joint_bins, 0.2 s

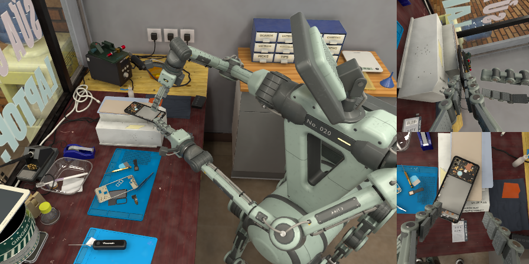R joints -49 56 84 131 -111 115 57, 268 -573 190, 19 -32 -93, -86 -51 0, 80. L joints 50 -22 -89 71 53 -3 87, 317 -521 139, -4 -100 0, 0 0 100, 6. Torso joints 254. Camera 790 231 910, -49 -55 -68, -75 66 0

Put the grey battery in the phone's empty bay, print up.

118 104 147 147 147 126 101 164 128 128 128 128 128 128 128 1 128
